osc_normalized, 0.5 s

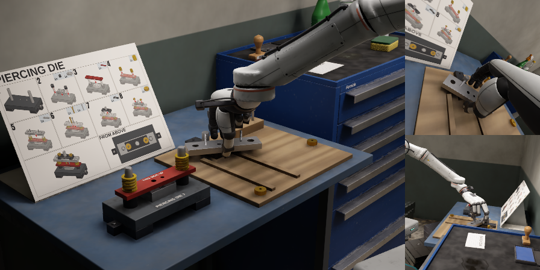R 640 199 51, 26 -9 -96, 91 -31 27, 55, tips 21 29 176, 34 105 178, 9 105 178, -14 57 93, -31 56 84. Base. Camera -554 966 645, 80 -47 -38, -51 -86 -1

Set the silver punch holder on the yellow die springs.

[0.001, 0.002, -0.037, 0.000, 0.000, 0.000, 0.18, 0.006, -0.008, 0.003, 0.000, 0.000, 0.000, 0.000, 0.000, 0.000, 0.000, 0.000, 0.000, 0.000, 0.000, 0.000, 0.000, 0.000, 0.000]
